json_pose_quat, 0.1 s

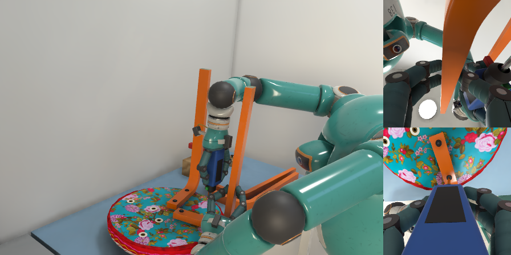R 429 101 237, 3 2 -100, -51 -86 -3, 35, tips 0 -25 145, 12 28 146, -12 28 146. L 366 119 211, -25 -83 50, 96 -27 2, 13, tips 0 17 145, 12 -12 146, -12 -12 146. Base. Camera 364 1021 663, 13 -95 -30, -98 -16 7
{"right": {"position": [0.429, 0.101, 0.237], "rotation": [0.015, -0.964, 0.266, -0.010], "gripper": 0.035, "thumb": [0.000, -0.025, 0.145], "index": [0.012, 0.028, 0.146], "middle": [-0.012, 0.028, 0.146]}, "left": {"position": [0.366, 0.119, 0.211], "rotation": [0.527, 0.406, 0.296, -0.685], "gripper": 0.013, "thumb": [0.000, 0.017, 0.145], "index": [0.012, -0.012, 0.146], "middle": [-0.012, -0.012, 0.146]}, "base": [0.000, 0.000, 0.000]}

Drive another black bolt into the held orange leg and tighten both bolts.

{"right": {"position": [0.430, 0.101, 0.220], "rotation": [0.013, -0.964, 0.267, -0.008], "gripper": 0.020, "thumb": [0.000, 0.004, 0.132], "index": [0.012, 0.004, 0.139], "middle": [-0.012, 0.004, 0.139]}, "left": {"position": [0.367, 0.119, 0.211], "rotation": [0.527, 0.405, 0.295, -0.687], "gripper": 0.000, "thumb": [0.000, -0.008, 0.132], "index": [0.012, 0.009, 0.136], "middle": [-0.012, 0.012, 0.132]}}
